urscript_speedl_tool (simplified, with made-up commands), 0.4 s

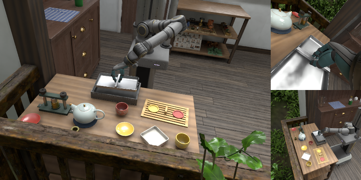R -41 674 955, -3 98 -21, -99 0 15, 7, tips 12 27 104, 18 47 106, 3 48 105. Base. Camera 768, 6 61 79, 100 -9 0

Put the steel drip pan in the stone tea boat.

speedl(in_tool([-0.009, 0.004, 0.050, -0.05, -0.03, 0.07]), a=5)
rq_move(255)
set_thumb([0.000, 0.000, 0.000])
set_index([0.000, 0.000, 0.000])
set_middle([0.000, -0.003, -0.001])
set_base([0.000, 0.000, 0.000])
